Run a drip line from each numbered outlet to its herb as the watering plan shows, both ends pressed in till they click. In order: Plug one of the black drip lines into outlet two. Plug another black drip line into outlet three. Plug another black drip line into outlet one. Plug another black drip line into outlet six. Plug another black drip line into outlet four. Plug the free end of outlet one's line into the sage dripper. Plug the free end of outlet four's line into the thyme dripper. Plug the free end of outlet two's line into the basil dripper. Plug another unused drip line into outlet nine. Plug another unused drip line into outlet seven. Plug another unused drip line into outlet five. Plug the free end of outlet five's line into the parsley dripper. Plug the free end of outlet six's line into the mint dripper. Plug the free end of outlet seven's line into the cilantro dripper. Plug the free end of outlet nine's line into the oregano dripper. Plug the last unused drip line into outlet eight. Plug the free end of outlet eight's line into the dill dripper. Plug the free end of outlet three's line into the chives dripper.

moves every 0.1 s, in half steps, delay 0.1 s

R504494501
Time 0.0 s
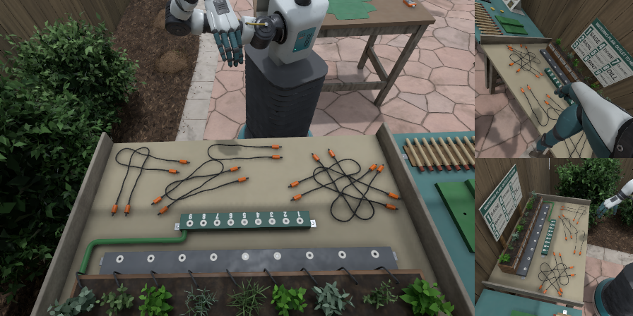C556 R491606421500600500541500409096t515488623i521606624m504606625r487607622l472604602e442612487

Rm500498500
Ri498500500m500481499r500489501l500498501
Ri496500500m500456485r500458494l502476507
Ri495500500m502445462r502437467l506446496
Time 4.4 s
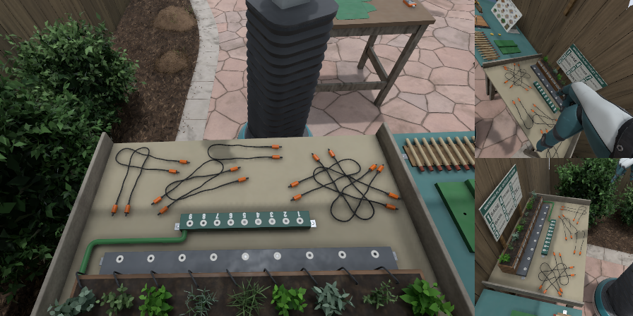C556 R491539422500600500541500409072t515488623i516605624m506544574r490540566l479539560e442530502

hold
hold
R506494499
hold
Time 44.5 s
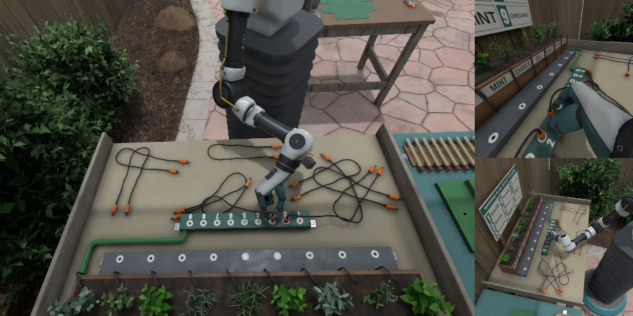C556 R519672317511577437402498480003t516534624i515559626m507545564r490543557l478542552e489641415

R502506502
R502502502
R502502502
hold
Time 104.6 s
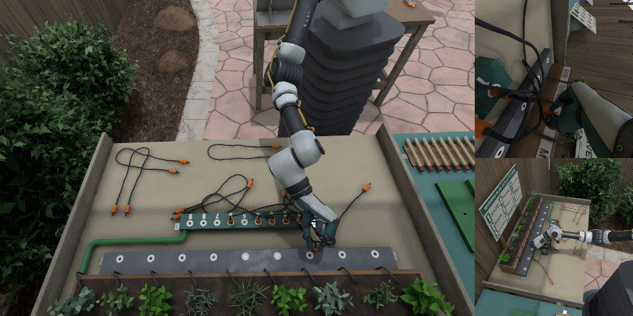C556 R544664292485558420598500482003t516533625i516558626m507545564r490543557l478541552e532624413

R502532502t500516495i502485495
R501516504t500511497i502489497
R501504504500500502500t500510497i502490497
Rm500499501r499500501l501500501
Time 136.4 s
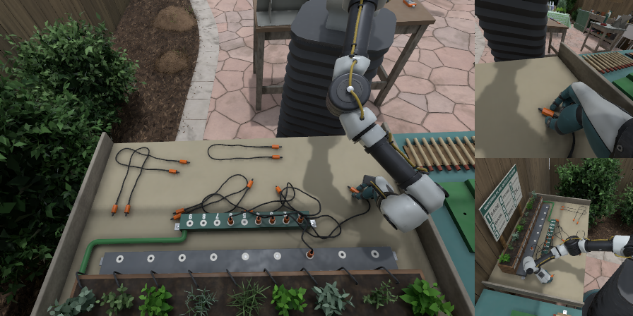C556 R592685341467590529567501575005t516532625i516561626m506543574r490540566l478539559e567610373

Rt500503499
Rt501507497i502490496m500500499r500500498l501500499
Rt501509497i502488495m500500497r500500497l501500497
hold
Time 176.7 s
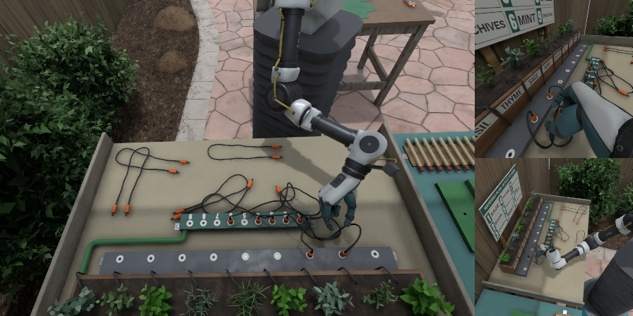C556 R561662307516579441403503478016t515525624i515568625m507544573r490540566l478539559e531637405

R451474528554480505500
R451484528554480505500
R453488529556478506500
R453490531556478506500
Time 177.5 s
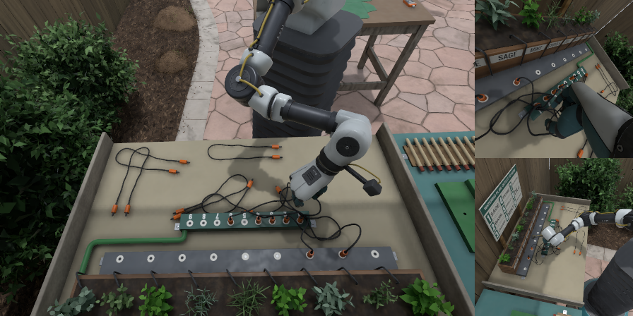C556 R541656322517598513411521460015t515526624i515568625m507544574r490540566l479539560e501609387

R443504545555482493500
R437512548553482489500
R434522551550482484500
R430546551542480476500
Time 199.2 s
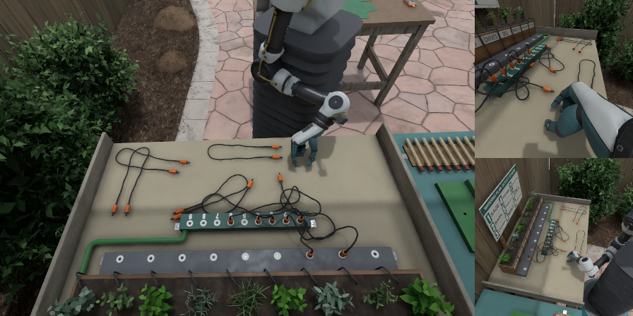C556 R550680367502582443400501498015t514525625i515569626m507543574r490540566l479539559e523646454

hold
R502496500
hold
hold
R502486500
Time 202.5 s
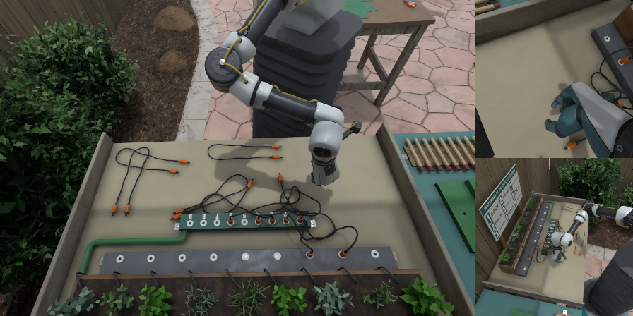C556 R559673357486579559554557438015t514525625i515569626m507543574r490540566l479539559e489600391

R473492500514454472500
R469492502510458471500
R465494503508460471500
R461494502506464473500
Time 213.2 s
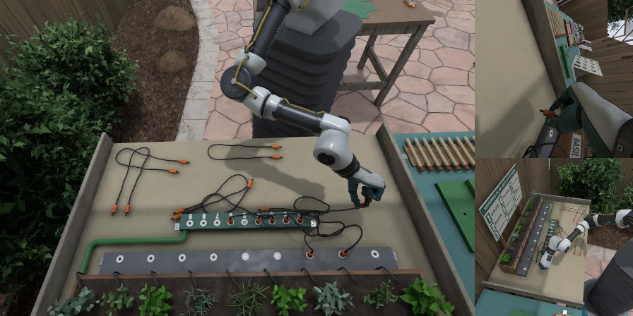C556 R585668323511583445599498517004t515532625i516557626m507545564r490542557l479541552e499619398

R513494478486514499500
R514494470484518499500
R516496463480522500500t498512496
R518496453476524499500t498514496i502488496
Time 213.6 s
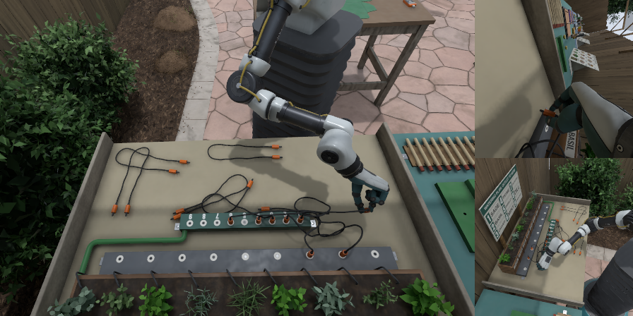C556 R586668318506578438600498508004t515532625i516557626m507545564r490542557l479541552e504625401

R518496446475526501500t498516495i502487495m500500499l500501499
R517498440475524503500t499517495i503485495r500501499
R515500438476522505500t500519494i503484494
R511502441478516508500t500520493i503483493m500500499
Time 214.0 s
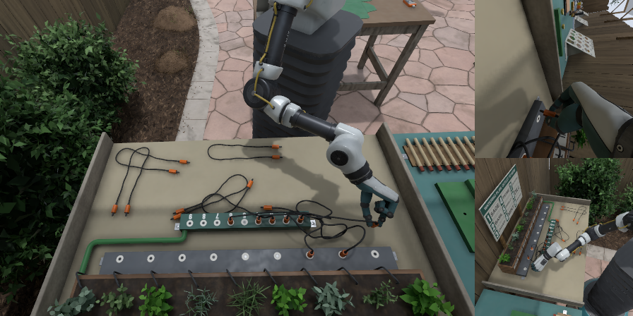C556 R589667307495567426600498491003t515532625i516557626m507545564r490543557l478542551e517634405

R507504448482512506500
R504508460489506504500
R502508472i503483494
R499510484498500502500
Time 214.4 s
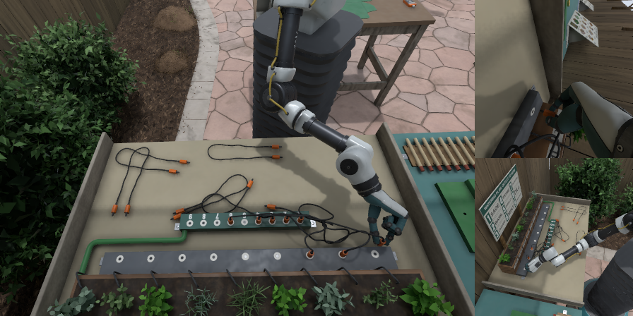C556 R590668296486558420598500483003t515533625i516557626m507545563r490543556l478542551e529636403

R500508490
hold
R502498500
hold
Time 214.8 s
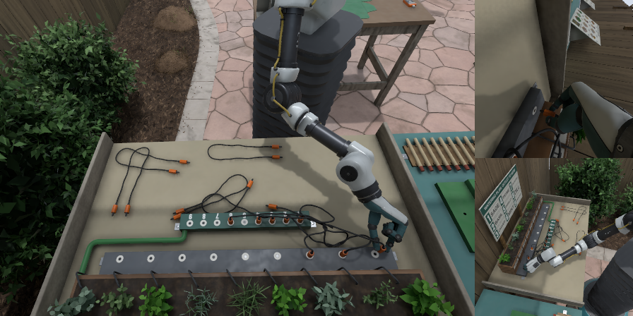C556 R590670293486557419598500482003t515533625i516557626m507545563r490543556l478542551e531635402

hold
R500502500500500502500
R500506498
R499508496501500504500
R498506498
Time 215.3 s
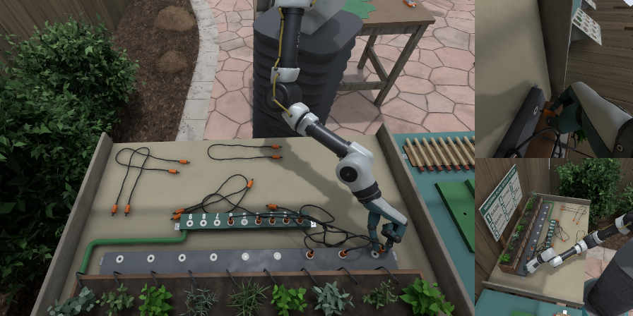C556 R590671293485557419598501482003t515533625i516557626m507545563r490543556l478542551e532636402

R500506500t502519494i503482493
R502506502
R502506502
R502506502
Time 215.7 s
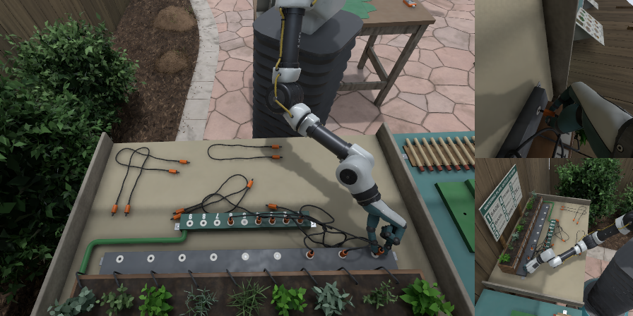C556 R590673292484557420598502482003t516533625i516557626m507545563r490543556l478542551e533636402

R502508502
R502508502
R502510502
R502512500
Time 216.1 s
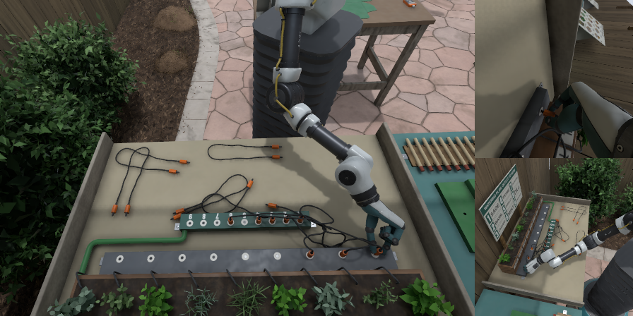C556 R589675292484557419598502482003t515532625i516556626m507545563r490543556l478542551e534636402

R502512500
R502510500
hold
hold
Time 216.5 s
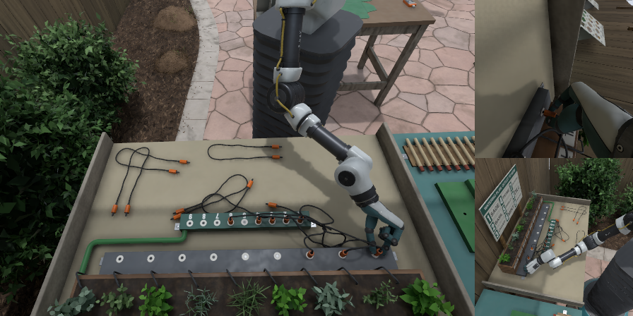C556 R590676292485557419598502483003t514532625i516556626m507545563r490543556l478542551e534636402

hold
R500510502t504527490i505476489
Rt504532487i506471486
R498514502i506471485
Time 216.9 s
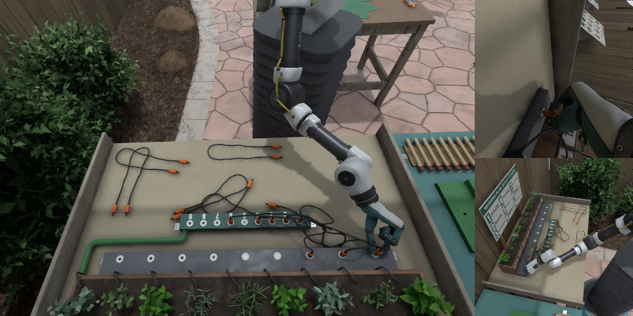C556 R590676292485557419598502483003t514532625i516556626m507545563r490543556l478542551e534636402

R498516502
R495518503
R493522505
R491524504503502503500
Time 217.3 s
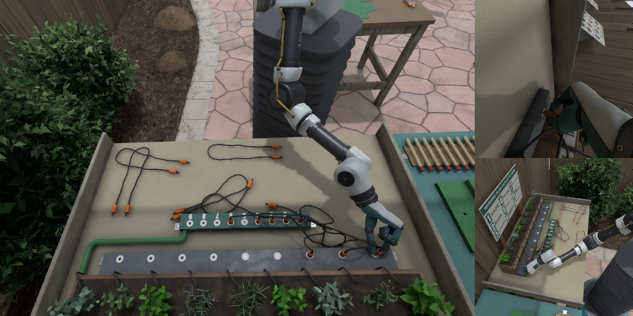C556 R590676293485556419599501483003t513532625i516556626m507545563r490543556l478542551e534636403

hold
R493522503
hold
hold
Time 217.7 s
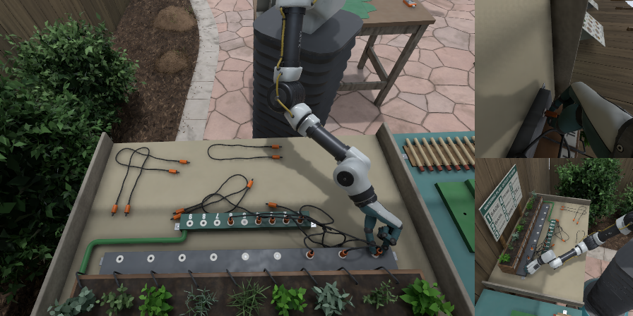C556 R589677293485556419598501483002t511533625i516556626m507545563r490543556l478542551e534636403

R491520502
hold
hold
R492522500
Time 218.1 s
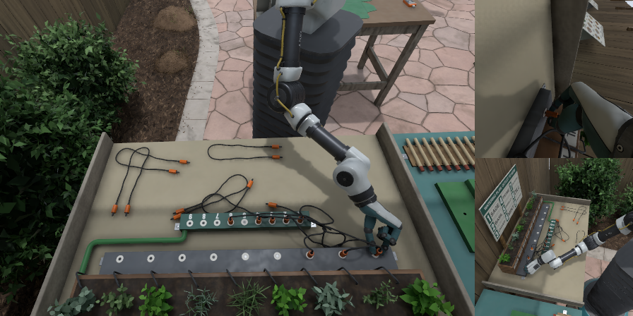C556 R589677293485556419598501483002t511533625i516556626m507545563r490543556l478542551e534636403

R492524500
R492522498
R492520500
hold
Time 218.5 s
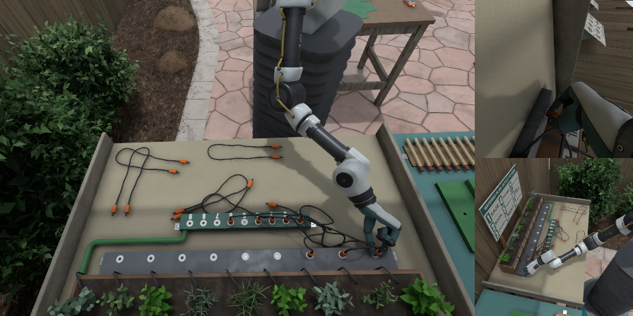C556 R589678293485556419598501483002t511534625i516557626m507545563r490543556l478542551e535636403

hold
R496512501t504516495i503484494
R500506502t501500500i500499500
R502500502t500498500i500502500
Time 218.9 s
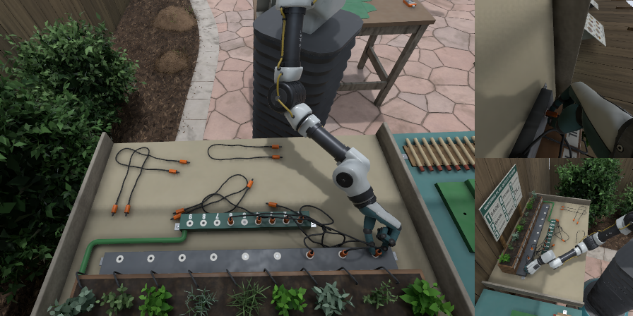C556 R589678293485557419598502482003t511533625i516557626m507545563r490543556l478542551e535636403

R503494505t500496500i499504500
R506486518t502491500i499510499m500500502r500499502l500499501
R507480532500500500500t503490499i499511498m500497504r500500504l501498505
R510472551t504495499i500507499m500499507r500499504l500499503
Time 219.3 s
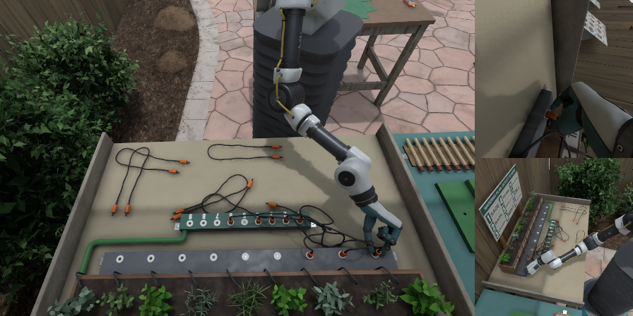C556 R590677294484558420598503482013t511527625i515564626m507545564r490543557l478541552e534636403

R512458560t503500500i500502500m500500504l501498504
R512432560498500498500m499501506r500497504l501498503
R511410553499502496500t501502500i500499500m499500505r500498504
R506412546505512487500m500499503r500499504l500500502
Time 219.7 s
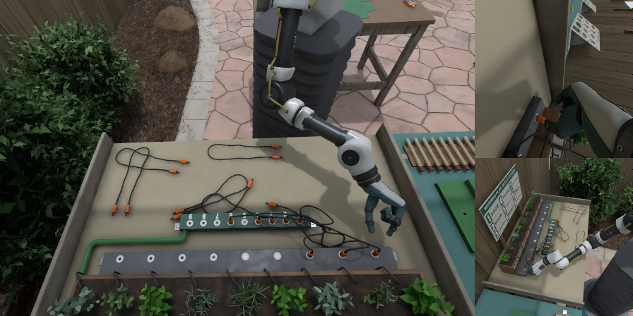C556 R592667305484557420598501482017t515524624i515569625m506543571r490541562l479539557e528639409

R502430539513524478500t500501500i500499500m500500502r500500502
R500456531518528475500r500500502l500500501
R497476522517526477500l500500501
R499490516514522481500
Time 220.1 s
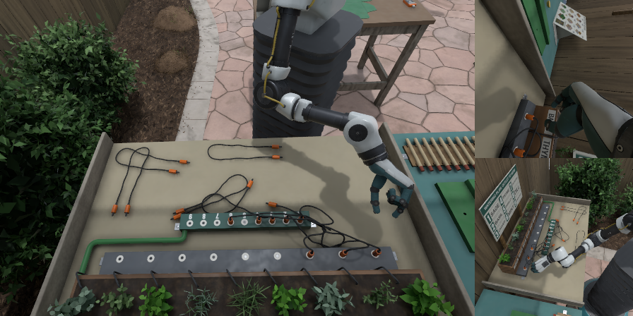C556 R592656313482567428594490467015t515525624i515569625m506543574r490540566l479539558e524639411

R499492512511516486500
R501494506506510491500
hold
hold
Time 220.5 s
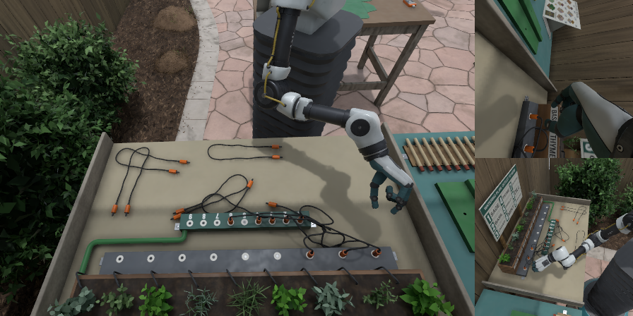C556 R591655315481573434589484457015t515526624i515568625m506543574r490540566l478539559e524639411

hold
hold
B498498499
B495495498
B493492497
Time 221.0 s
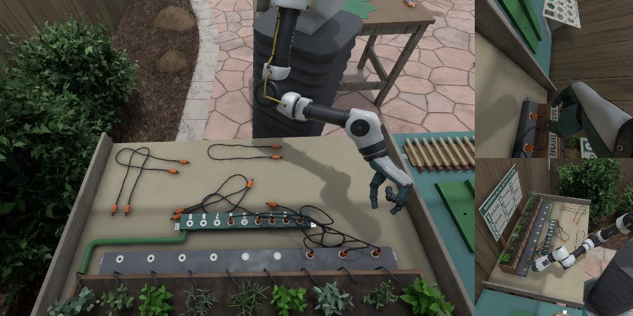C556 R591655315481573434589485457015t515526624i515568625m506543574r490540566l478539559e524639411

B490490496
B488487496
B486484495
B484482493
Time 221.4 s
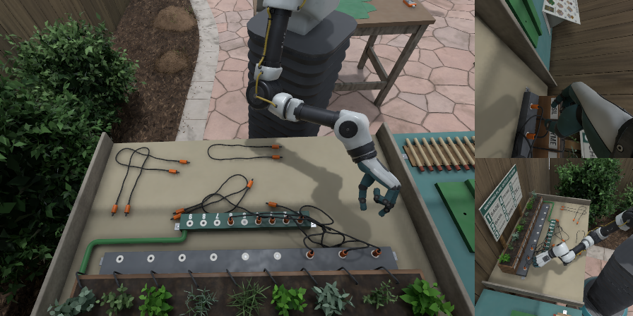C556 R582655313480573434588484456015t515526624i515568625m506543574r490540566l478539559e517639411

B481481492
B479479492
B477476491
B476474490
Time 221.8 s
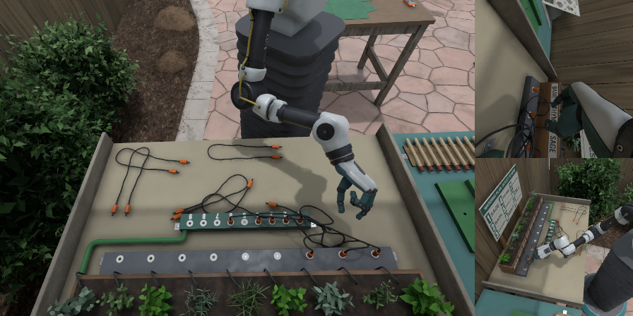C556 R566655312479573435587484454015t515526624i515568625m506543574r490540566l478539559e505639411

B474473490
B472471490
B471469489
B470468488
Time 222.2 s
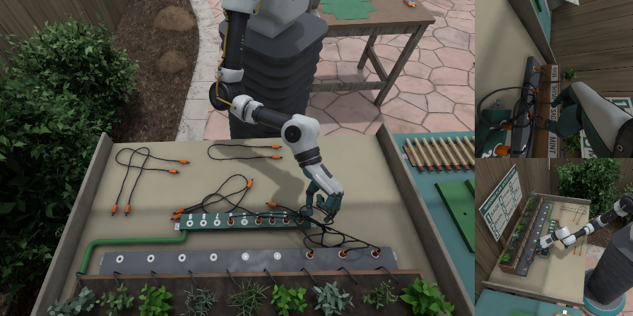C556 R545655310477573436586484451015t515526624i515568625m506543574r490540566l478539559e487639411

B468467487
B468467487
R501496504 B467466487
B467466487
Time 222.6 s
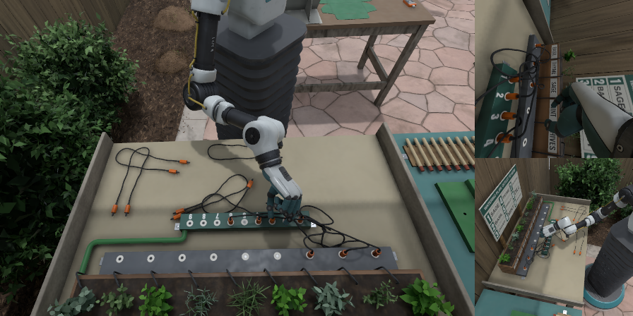C556 R518655309474573437584484448015t515526624i515568625m506543574r490540566l478539559e464639412

B467465487
B467465487
B466465487
B467466487
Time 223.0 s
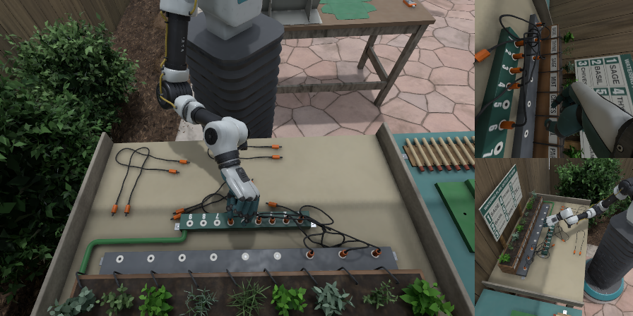C556 R491655309472573438582484445015t515526624i515568625m506543574r490540566l478539559e441639413

B467466487
B468466487
B469467488
B470468488
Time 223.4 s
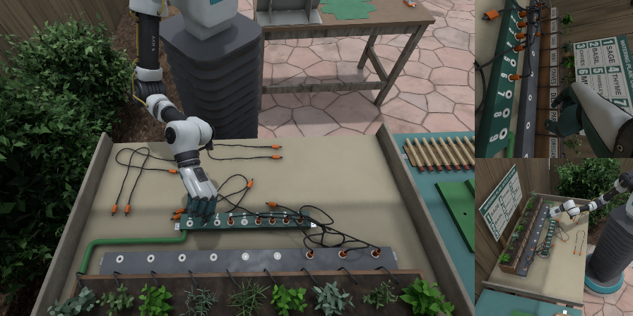C556 R464655310469573439580484442015t515526624i515568625m506543574r490540566l478539559e419639416

B471470489
B473471489
B474473490
B476475490
